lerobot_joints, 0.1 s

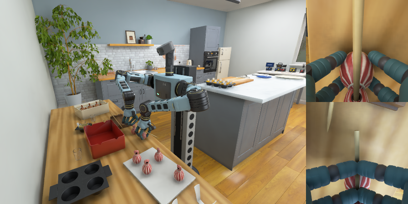R joints 105 14 -109 100 -78 72 69, 406 12 51, 0 2 -100, -98 -22 0, 0, tips 19 -6 109, 19 6 109, -19 6 109, -19 -5 108. L joints 102 56 -115 128 -91 61 82, 379 133 26, 4 -24 -97, 97 22 -1, 25, tips 19 21 130, 19 -20 130, -19 -20 130, -19 18 130. Torso joints 629. Base. Camera 773 888 540, -51 -80 -32, -84 54 -2
{"right_j1.pos": 104.6, "right_j2.pos": 14.3, "right_j3.pos": -108.9, "right_j4.pos": 100.4, "right_j5.pos": -78.1, "right_j6.pos": 72.0, "right_j7.pos": 69.5, "right_grip.pos": 0, "right_thumb_x.pos": 18.6, "right_thumb_y.pos": -5.5, "right_thumb_z.pos": 108.8, "right_index_x.pos": 18.6, "right_index_y.pos": 6.3, "right_index_z.pos": 109.0, "right_middle_x.pos": -18.6, "right_middle_y.pos": 6.3, "right_middle_z.pos": 109.0, "right_ring_x.pos": -18.6, "right_ring_y.pos": -5.5, "right_ring_z.pos": 108.0, "left_j1.pos": 102.5, "left_j2.pos": 56.4, "left_j3.pos": -114.7, "left_j4.pos": 127.8, "left_j5.pos": -90.9, "left_j6.pos": 60.9, "left_j7.pos": 82.5, "left_grip.pos": 23, "left_thumb_x.pos": 19.2, "left_thumb_y.pos": 21.3, "left_thumb_z.pos": 130.4, "left_index_x.pos": 18.6, "left_index_y.pos": -20.4, "left_index_z.pos": 130.3, "left_middle_x.pos": -18.6, "left_middle_y.pos": -19.5, "left_middle_z.pos": 130.4, "left_ring_x.pos": -18.6, "left_ring_y.pos": 18.1, "left_ring_z.pos": 130.5, "t1.pos": 629.3, "forward.pos": 0.0, "left.pos": 0.0, "turn_left.pos": 0.0}

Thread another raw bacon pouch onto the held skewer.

{"right_j1.pos": 104.6, "right_j2.pos": 14.3, "right_j3.pos": -108.9, "right_j4.pos": 100.4, "right_j5.pos": -78.1, "right_j6.pos": 71.9, "right_j7.pos": 69.5, "right_grip.pos": 0, "right_thumb_x.pos": 18.6, "right_thumb_y.pos": 2.5, "right_thumb_z.pos": 102.8, "right_index_x.pos": 18.6, "right_index_y.pos": -7.7, "right_index_z.pos": 96.0, "right_middle_x.pos": -18.6, "right_middle_y.pos": -7.7, "right_middle_z.pos": 96.8, "right_ring_x.pos": -18.6, "right_ring_y.pos": 8.5, "right_ring_z.pos": 93.2, "left_j1.pos": 101.5, "left_j2.pos": 52.2, "left_j3.pos": -113.5, "left_j4.pos": 126.2, "left_j5.pos": -91.2, "left_j6.pos": 60.1, "left_j7.pos": 85.3, "left_grip.pos": 9, "left_thumb_x.pos": 18.7, "left_thumb_y.pos": 17.3, "left_thumb_z.pos": 128.9, "left_index_x.pos": 18.6, "left_index_y.pos": -14.9, "left_index_z.pos": 128.3, "left_middle_x.pos": -18.6, "left_middle_y.pos": -15.0, "left_middle_z.pos": 128.9, "left_ring_x.pos": -18.6, "left_ring_y.pos": 13.6, "left_ring_z.pos": 129.0, "t1.pos": 629.3, "forward.pos": -0.1, "left.pos": -0.1, "turn_left.pos": 0.0}
